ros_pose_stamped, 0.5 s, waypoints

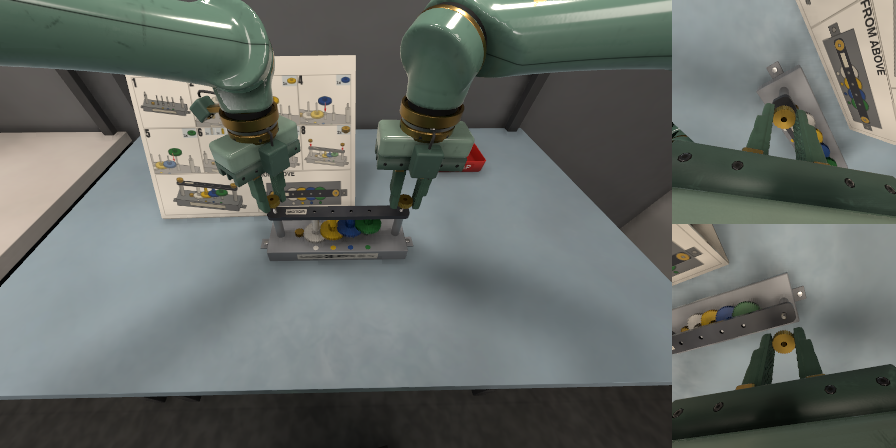R 492 -160 134, 0 0 -100, -17 -98 0, 24. L 535 52 122, 0 0 -100, 66 -75 -1, 24. Base. Head -8 49. Camera 216 -11 413, 65 -9 -75, -14 -99 0
right_pose: {position: {x: 0.4919, y: -0.1603, z: 0.1343}, orientation: {x: -0.996, y: 0.087, z: 0.000, w: 0.001}}
right_gripper: {position: 0.0236}
left_pose: {position: {x: 0.5354, y: 0.0523, z: 0.1224}, orientation: {x: -0.935, y: -0.354, z: 0.001, w: 0.003}}
left_gripper: {position: 0.0235}
base: {forward: 0.0000, left: 0.0000, turn_left: 0.000}
head: {pan: -0.139, tilt: 0.854}

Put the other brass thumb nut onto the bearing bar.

right_pose: {position: {x: 0.5080, y: -0.1669, z: 0.1251}, orientation: {x: -1.000, y: -0.008, z: 0.000, w: 0.001}}
right_gripper: {position: 0.0005}
left_pose: {position: {x: 0.5350, y: 0.0524, z: 0.1227}, orientation: {x: -0.935, y: -0.353, z: 0.001, w: 0.003}}
left_gripper: {position: 0.0000}
base: {forward: 0.0001, left: -0.0001, turn_left: 0.000}
